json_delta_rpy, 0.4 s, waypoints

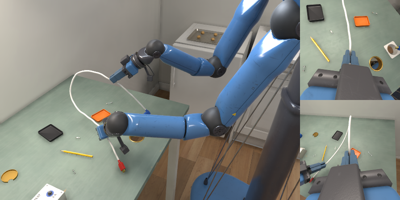R 644 11 223, 78 10 -62, 12 -99 0, 6. L 636 196 76, 42 -54 -73, -79 -61 0, 6. Base. Camera 342 918 772, 13 -81 -57, -99 -16 0

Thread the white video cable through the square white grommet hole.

{"right": {"position": {"x": -0.7, "y": -0.4, "z": -34.8}, "grip": 0.00}, "left": {"position": {"x": 0.2, "y": 0.0, "z": 0.0}, "grip": 0.00}, "base": {"forward": -0.1, "left": 0.0, "turn_left": 0.0}}
